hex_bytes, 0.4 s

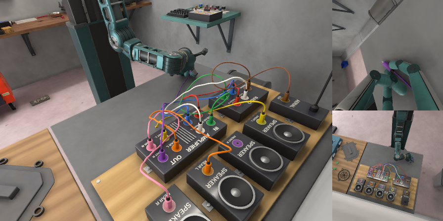R 78 420 826, 25 77 59, -29 64 -71, 21, tips 0 29 106, 11 7 151, -12 7 151. Base. Camera 436, -5 61 79, 100 8 0

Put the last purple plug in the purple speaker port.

8147A57747AA8367E7F4A800800800800800800800800800800800800
